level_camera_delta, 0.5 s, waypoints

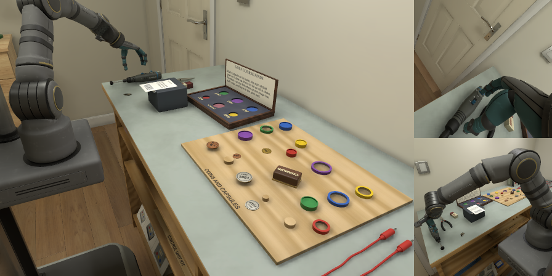R -304 381 1271, 9 100 5, 79 -10 60, 66, tips 13 0 105, 17 77 106, 4 80 105. Base. Camera 456, 0 50 87, 100 0 0

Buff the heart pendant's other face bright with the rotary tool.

R509500505496450501482t500511500i501492500m500489500 B500500500
